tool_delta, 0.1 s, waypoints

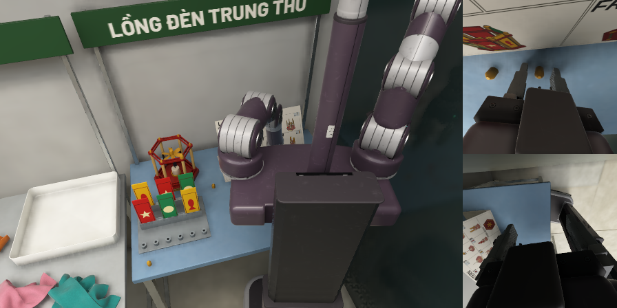R 506 761 833, 0 100 0, 35 0 -94, 94. L 148 1142 1030, 0 100 -1, 100 0 -4, 44. Base. Camera 1140, -3 69 72, 100 5 0

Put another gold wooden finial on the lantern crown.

R500500499500500500500 L500500500500500500456 B500499500
